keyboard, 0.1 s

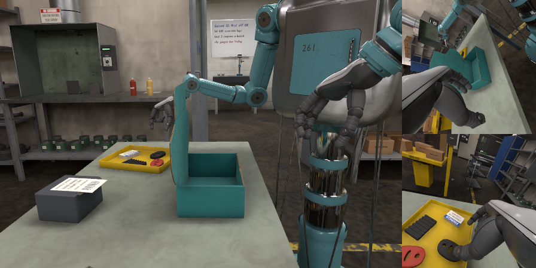R -177 245 1097, -18 92 -35, -89 0 46, 36, tips 15 12 124, 16 82 125, 6 44 75. L 217 128 476, -33 93 -17, 45 0 -89, 60, tips 15 -10 125, 21 -84 125, 4 -85 125. Base. Camera 370, 0 25 97, 100 2 0

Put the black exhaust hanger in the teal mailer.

R> f11 L> f11
